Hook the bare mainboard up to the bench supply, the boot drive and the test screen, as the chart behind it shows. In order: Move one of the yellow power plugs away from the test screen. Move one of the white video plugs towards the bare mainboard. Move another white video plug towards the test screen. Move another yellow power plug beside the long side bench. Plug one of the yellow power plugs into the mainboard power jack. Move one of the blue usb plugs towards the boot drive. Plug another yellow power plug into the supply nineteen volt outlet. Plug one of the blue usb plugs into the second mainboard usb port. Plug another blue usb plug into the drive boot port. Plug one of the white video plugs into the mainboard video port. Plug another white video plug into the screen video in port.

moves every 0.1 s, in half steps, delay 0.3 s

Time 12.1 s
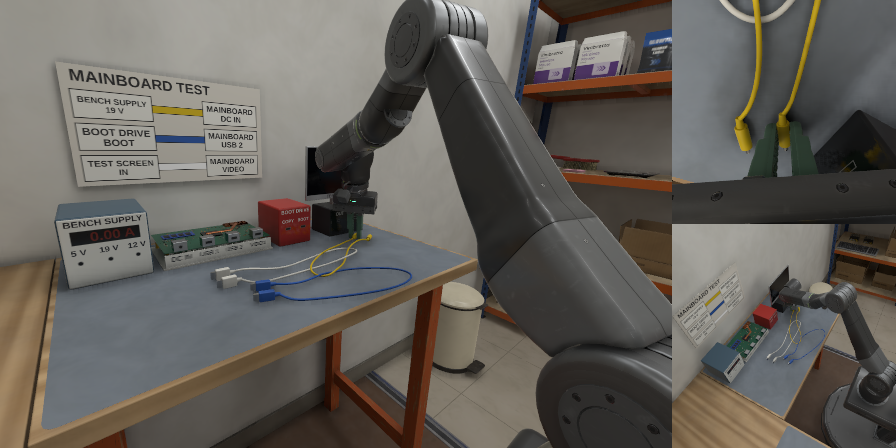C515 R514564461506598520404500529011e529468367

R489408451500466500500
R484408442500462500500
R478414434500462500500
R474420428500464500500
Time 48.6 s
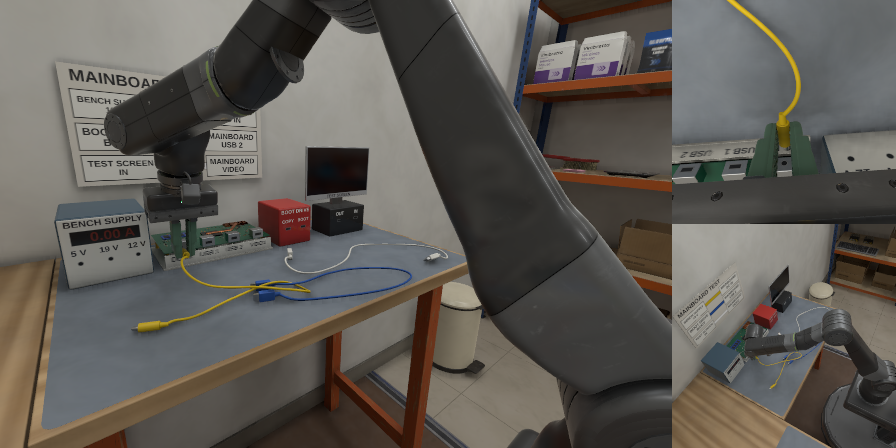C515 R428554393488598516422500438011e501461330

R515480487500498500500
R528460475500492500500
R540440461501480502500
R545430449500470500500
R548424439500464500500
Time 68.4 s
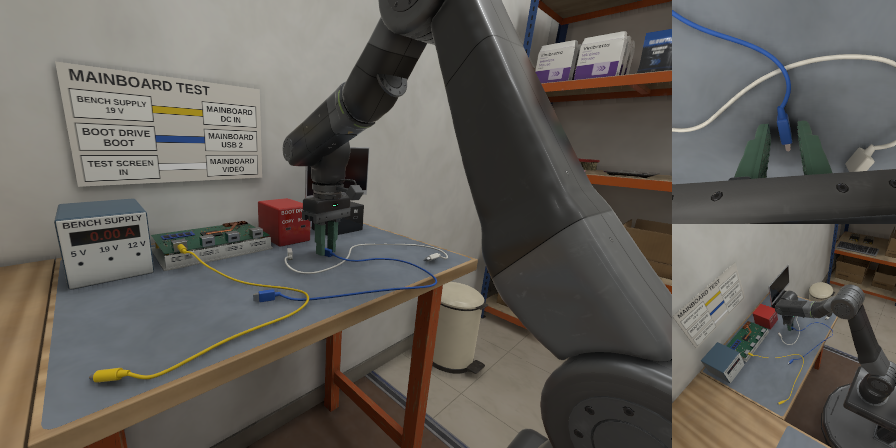C515 R495563426500600500431500427026e525458351

R499472498
R498452492500498500500
R493436483502494501500
R480432462503488503500
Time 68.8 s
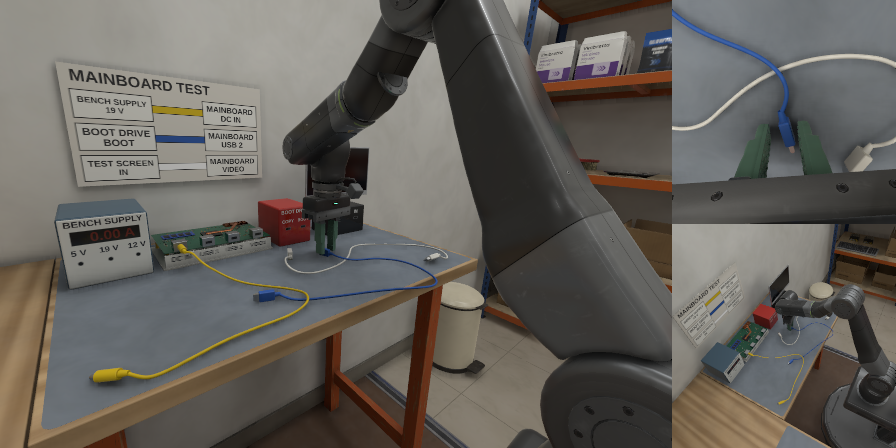C515 R495562426500600500431500427026e525458351

R466438435503484503500
R455450415503482503500
R451464406504482505500
R450474404502482506500
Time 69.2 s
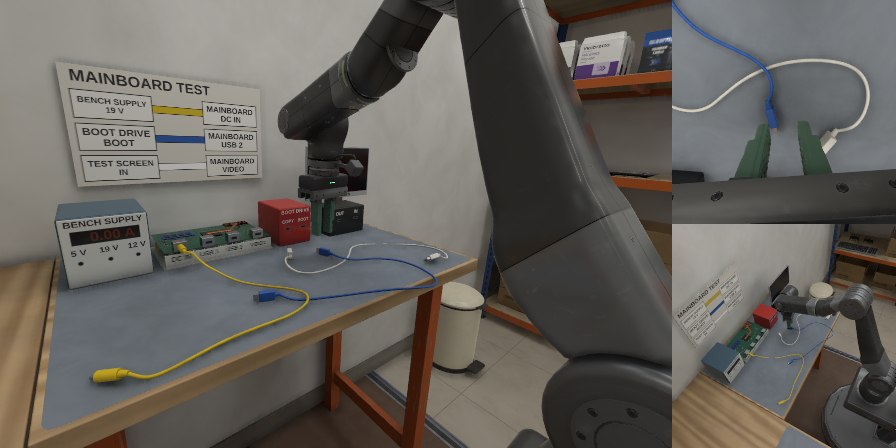C515 R490547417498600502437500422026e529451340

R449480403501482504500
R447486401501482504500
R447490401502482506500
R447492401502482506500
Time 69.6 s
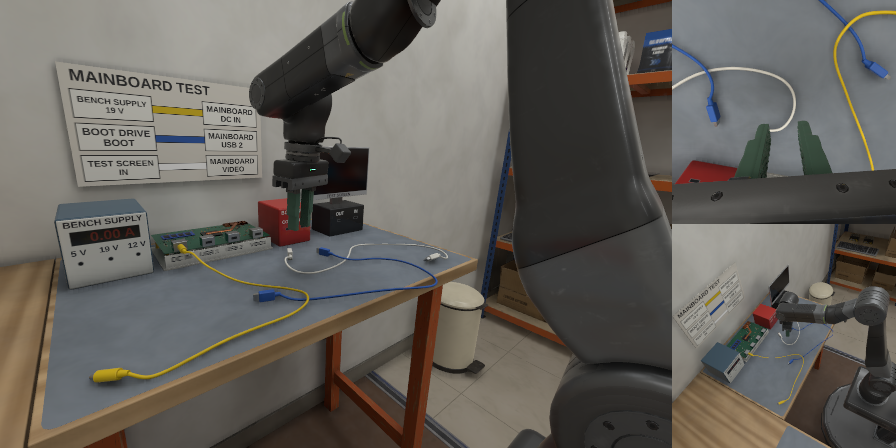C515 R480541399495600503447500415026e531446329

R447496401502482506500
R449500401502482506500
R449504401500482506500
R447508401500482506500
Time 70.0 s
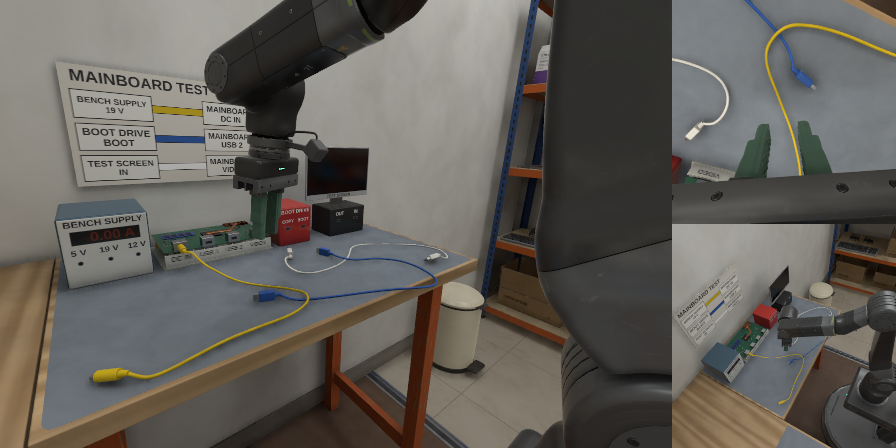C515 R466539375490599505461500408026e534443315

R446510404500482506500
R447514403500482506500
R447520403500482506500
R451526406500482506500
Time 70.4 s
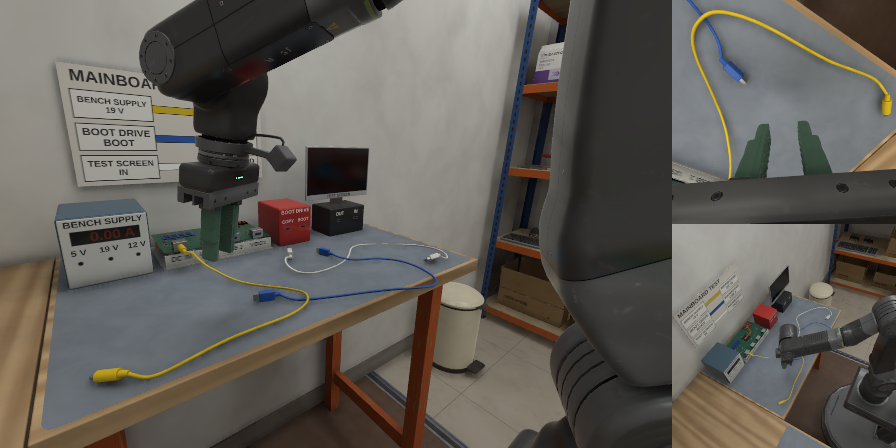C515 R456541356486599504473500404026e534442310

R453532414500482506500
R461538428499486504500
R471540446499488504500
R481536466499492504500
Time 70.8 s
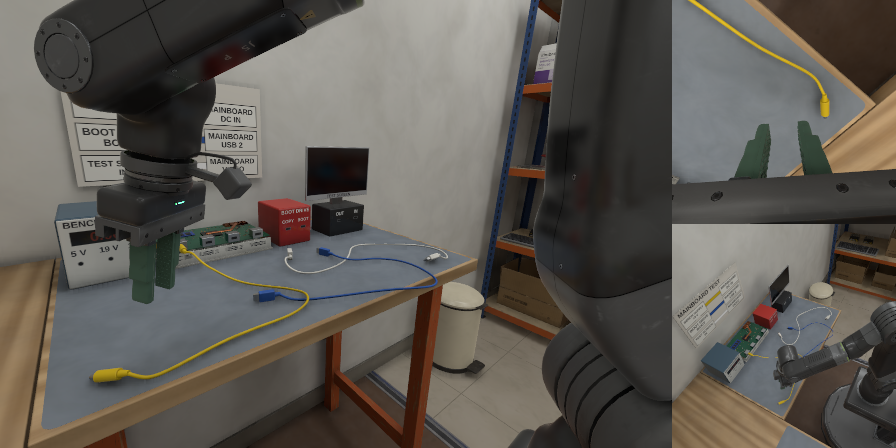C515 R443547333481598503488500401026e529443304

R493530483499496502500
R499520496
hold
hold
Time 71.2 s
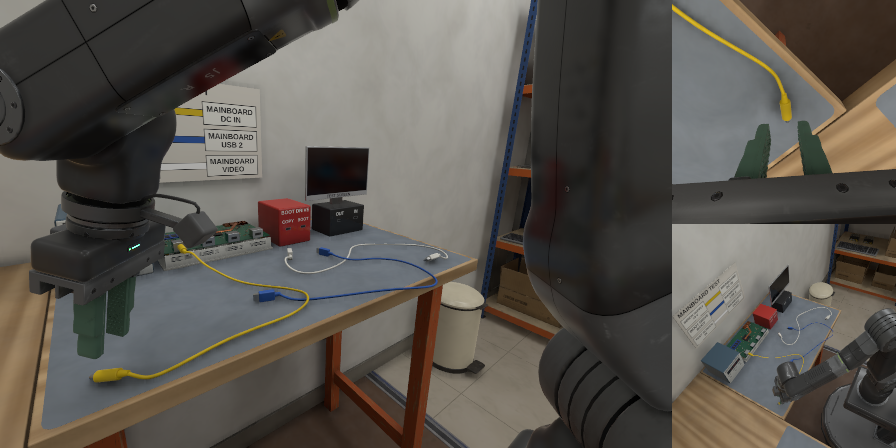C515 R438554325479598502494500400026e524444302

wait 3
R502498501
hold
hold
R502500501
hold
